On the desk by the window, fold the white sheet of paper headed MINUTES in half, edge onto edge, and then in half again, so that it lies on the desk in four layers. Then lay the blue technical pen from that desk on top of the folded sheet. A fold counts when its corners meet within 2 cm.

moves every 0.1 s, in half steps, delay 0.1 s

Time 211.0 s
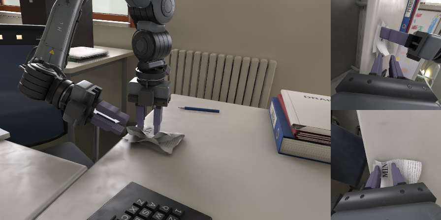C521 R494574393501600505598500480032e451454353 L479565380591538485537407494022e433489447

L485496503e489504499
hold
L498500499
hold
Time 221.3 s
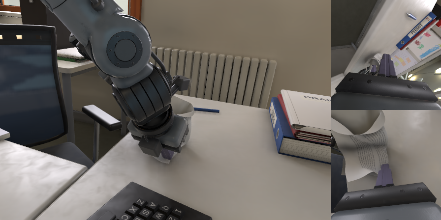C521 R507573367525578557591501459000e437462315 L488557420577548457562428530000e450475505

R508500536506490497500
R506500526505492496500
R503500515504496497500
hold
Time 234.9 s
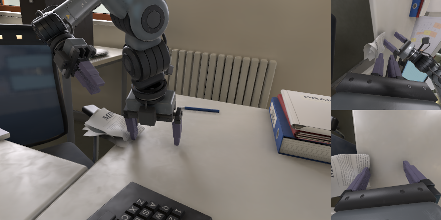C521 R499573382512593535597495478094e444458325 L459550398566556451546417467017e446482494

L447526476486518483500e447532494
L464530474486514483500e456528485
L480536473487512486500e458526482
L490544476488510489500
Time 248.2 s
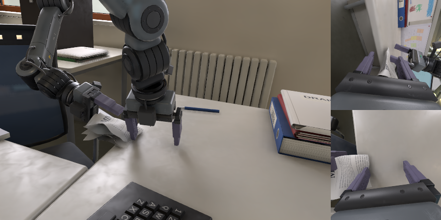C521 R499573382512593535597495478094e444458325 L474571399588532465516410459065e408499477

L500498500538512493500
L500498500537510495500
L500498500536510497500
L498498499533510497500
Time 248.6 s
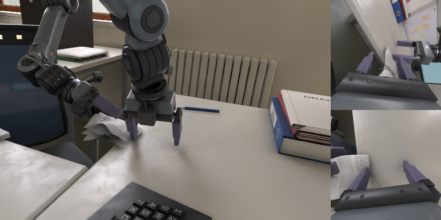C521 R499573382512593535597495478094e444458325 L474571399587537468508425434065e411499479

L500500500529508497500
L500500500522504498500
L500500500514502499500
L500500500507502499500
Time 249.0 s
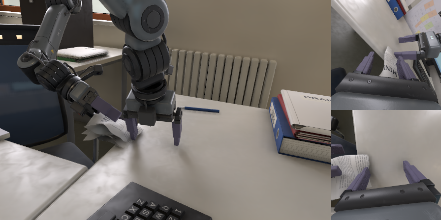C521 R499573382512593535597495478094e444458325 L474571399586543471502441419065e414498479

hold
hold
hold
L495504497494494499500
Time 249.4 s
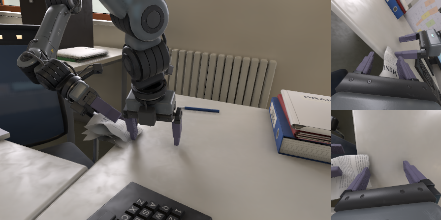C521 R499573382512593535597495478094e444458325 L475571399586543472501444417065e414498479

L492510493488490498497
L488512489483488498500
L490510493485488499480
L495506497491494500500
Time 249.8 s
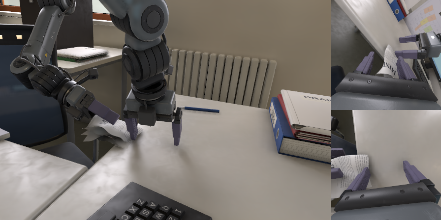C521 R499573382512593535597495478094e444458325 L473573397588539474506437423064e410499473

hold
hold
hold
L498500499
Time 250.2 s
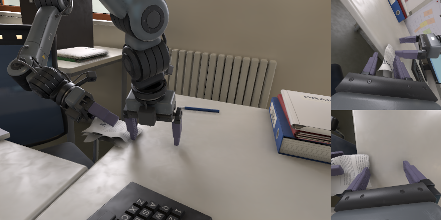C521 R499573382512593535597495478094e444458325 L473573397589539475507434425045e409499471

hold
hold
hold
hold
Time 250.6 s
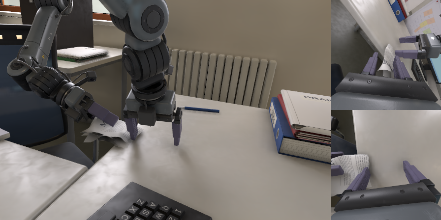C521 R499573382512593535597495478094e444458325 L472573397589539475507435425045e409499471

hold
hold
hold
hold
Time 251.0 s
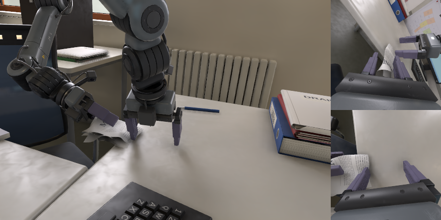C521 R499573382512593535597495478094e444458325 L472573397589539475507435425045e409499471

hold
hold
hold
hold
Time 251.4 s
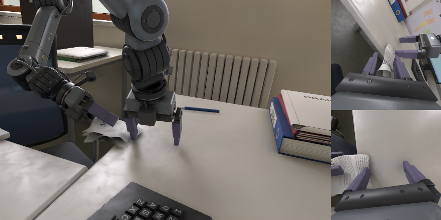C521 R499573382512593535597495478094e444458325 L472573397589539475507435425045e409499471

hold
hold
hold
hold
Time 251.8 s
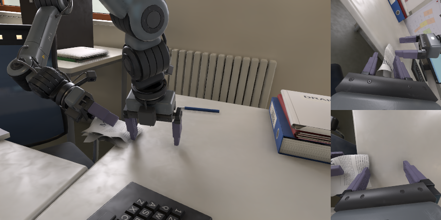C521 R499573382512593535597495478094e444458325 L472573397589539475507435425045e409499471

hold
hold
hold
hold
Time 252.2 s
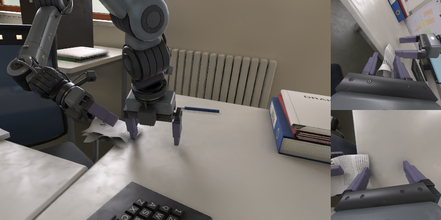C521 R499573382512593535597495478094e444458325 L472573397589539475507435425045e409499471

hold
hold
hold
hold
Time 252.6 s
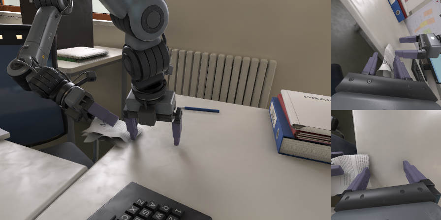C521 R499573382512593535597495478094e444458325 L472573397589539475507435425045e409499471

hold
hold
hold
hold
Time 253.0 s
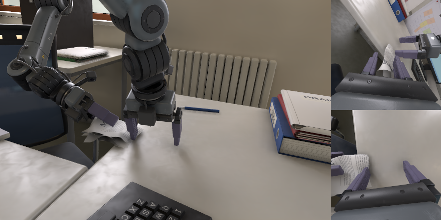C521 R499573382512593535597495478094e444458325 L472573397589539475507435425045e409499471

hold
hold
hold
hold
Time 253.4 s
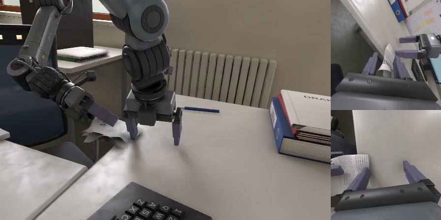C521 R499573382512593535597495478094e444458325 L472573397589539475507435425045e409499471

hold
hold
hold
hold
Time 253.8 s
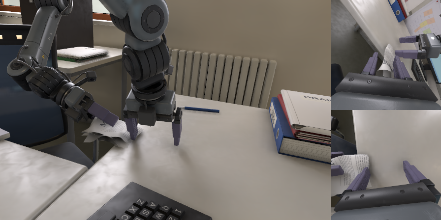C521 R499573382512593535597495478094e444458325 L472573397589539475507435425045e409499471

hold
hold
hold
hold
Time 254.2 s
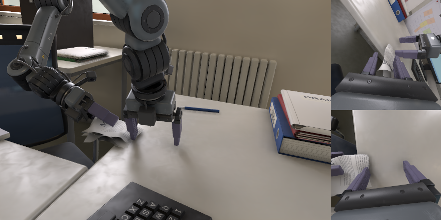C521 R499573382512593535597495478094e444458325 L472573397589539475507435425045e409499471

hold
hold
hold
hold
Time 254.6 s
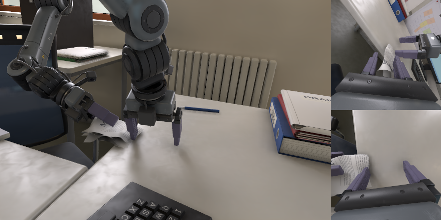C521 R499573382512593535597495478094e444458325 L472573397589539475507435425045e409499471

L500500500500498500490
L500500500500498500490
L498500499500500500490
hold
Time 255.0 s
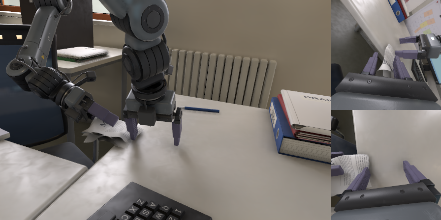C521 R499573382512593535597495478094e444458325 L473573397589539475508435425045e409499471

hold
L500500500500500500490
hold
hold
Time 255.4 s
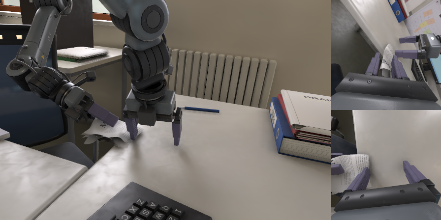C521 R499573382512593535597495478094e444458325 L472573397589539475507434425035e409499471

hold
L499502502
L499502502497500501490
L499500502493500501500e507500504
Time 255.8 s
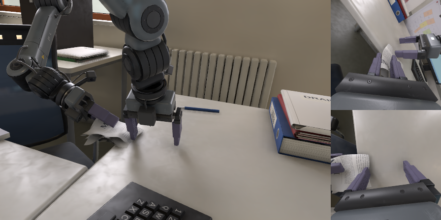C521 R499573382512593535597495478094e444458325 L473573397589538475507434425021e409499471

L500500500484498500491e505500503
L502500501470494502500
L499500502457492504495
L499500502450490505495
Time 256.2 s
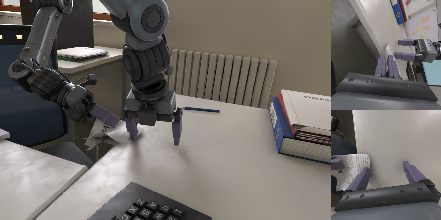C521 R499573382512593536597496478094e444458325 L473573397589534471510422438007e409500471

L501500503447488505500
L501498503449486506500
L503498504456486506500
L504498502468490505500
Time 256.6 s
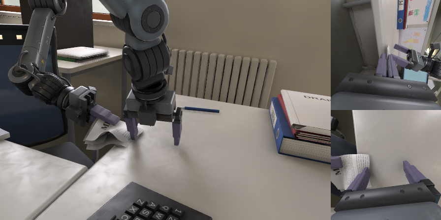C521 R499573382512593536597495478094e444458325 L473573397591527468518405473007e405500470

L502498501479494505500
L504498502490496501500
hold
L502500501
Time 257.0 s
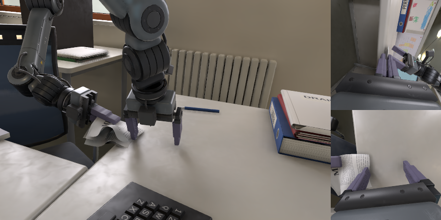C521 R499573382513593536597495478094e444458325 L473572398591524467521403487007e403500468

L501500503500498500500
hold
L502500501
hold
R497500501
R497492501
R500478500
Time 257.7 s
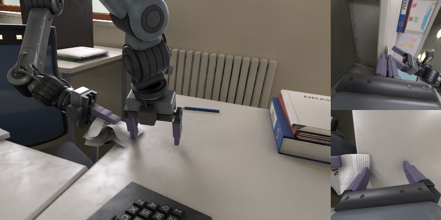C521 R499573382513593535597495478094e444458325 L473572398591524468521403487007e403500468

R504464500
R507456499 L508498498
R508450498 L519498494501500503500
R513450493503500499500 L532496492
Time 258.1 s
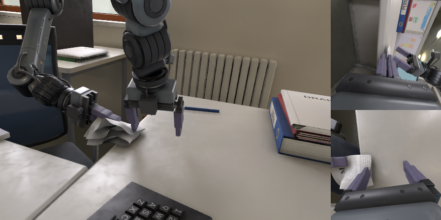C521 R499566382513593535597495478094e445454321 L474572398592524468521403487007e403500467

R517456489 L542494489501500503500
R517464489504500500500 L546498486502500505500
R515472490505500498500 L549498485502502505500
R508486493 L552500487502502505500
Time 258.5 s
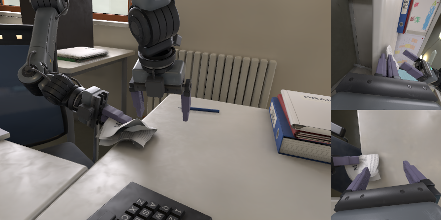C521 R502556380514592537597495478094e446448316 L482571395591527468524404486007e408499467

R503496499 L553500486500500504500
L548502487500500504500
L541502491500500504500
L532502492500500504500
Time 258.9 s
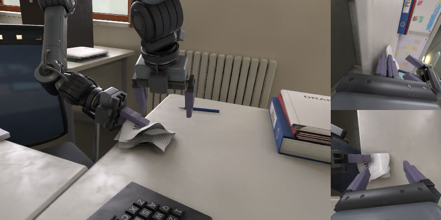C521 R504554379514591538597494478094e445447315 L493571392590530467527405485007e414498465

L522500494
L511500497499500502500
hold
hold
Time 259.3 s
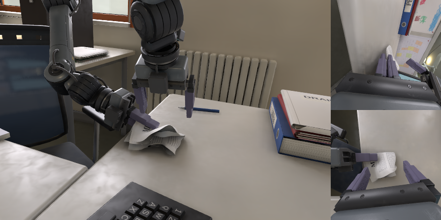C521 R504554379514591538597494478094e445447315 L499572391589532467529405486007e417498463

L500500500
hold
R501502498502514505500
R501502498504534514500
R498496499506556523500
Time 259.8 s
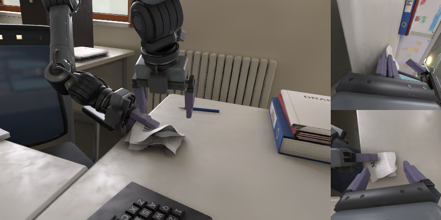C521 R504554379514591538596496474094e445448315 L499572391589532467529405486007e417498463

R499488497509574530500
R499484497511586535500
R499484497511592538500
R498486499511596538500
